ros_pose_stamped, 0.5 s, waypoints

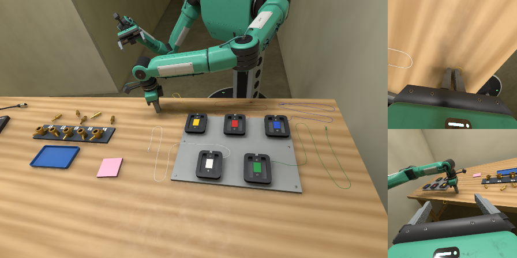R 575 -229 186, 39 91 -16, 90 -41 -14, 110. L 710 80 12, 0 0 -100, -59 -81 0, 8. Camera 1005 724 586, -40 -55 -74, -71 70 -13
right_pose: {position: {x: 0.5750, y: -0.2289, z: 0.1856}, orientation: {x: -0.663, y: -0.371, z: -0.515, w: 0.396}}
right_gripper: {position: 0.1100}
left_pose: {position: {x: 0.7096, y: 0.0804, z: 0.0120}, orientation: {x: -0.951, y: 0.310, z: 0.001, w: 0.001}}
left_gripper: {position: 0.0075}

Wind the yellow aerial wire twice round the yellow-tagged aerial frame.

right_pose: {position: {x: 0.5749, y: -0.2280, z: 0.1858}, orientation: {x: -0.663, y: -0.371, z: -0.515, w: 0.396}}
left_pose: {position: {x: 0.7264, y: 0.0488, z: 0.0094}, orientation: {x: -0.956, y: 0.295, z: -0.001, w: 0.000}}
left_gripper: {position: 0.0047}
